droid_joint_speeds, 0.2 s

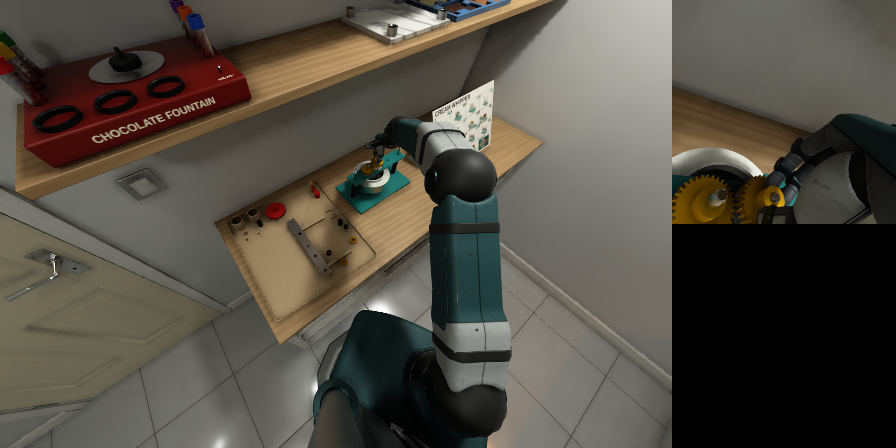R joints -28 51 68 24 0, 699 350 167, 0 0 -100, 89 46 0, 13, tips 15 31 124, 23 61 125, 6 57 126. Torso joints 704. Base. Head 26 58. Camera 3 203 782, 48 23 -85, 43 -90 0

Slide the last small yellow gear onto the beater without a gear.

[0.00, 0.06, 0.01, -0.07, 0.00, 1.00, 0.000, 0.000, 0.000, 0.000, 0.000, 0.000, 0.000, 0.000, 0.000, 0.000, 0.000, 0.000, 0.00, 0.00, 0.00]
